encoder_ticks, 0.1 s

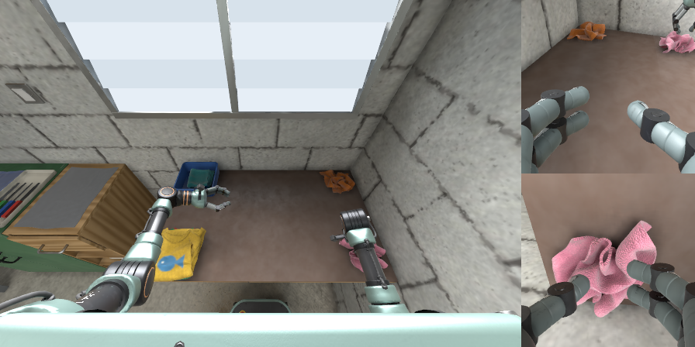R joints -9 13 103 -8 -96 -6, 365 -385 112, -3 -36 -93, 99 11 -7, 31, tips 0 -24 145, 12 24 147, -12 24 146. L joints 18 15 59 86 -82 -10, 541 153 191, 20 -92 -34, -98 -21 0, 32, tips 0 25 146, 12 -24 146, -12 -24 146. Torso joints 941. Base. Head 0 50. Camera 130 0 858, 64 0 -77, 0 -100 0
1951,2197,3219,1956,951,1975,31,0,-24,145,12,24,147,-12,24,146,2252,2217,2722,3022,1117,1936,32,0,25,146,12,-24,146,-12,-24,146,941,0,0,2048,2049,2618

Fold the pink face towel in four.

1970,2182,3193,1933,944,1883,25,0,-18,144,12,19,146,-12,19,145,2251,2217,2723,3022,1117,1936,32,0,25,146,12,-24,146,-12,-24,146,941,0,0,2048,2049,2617
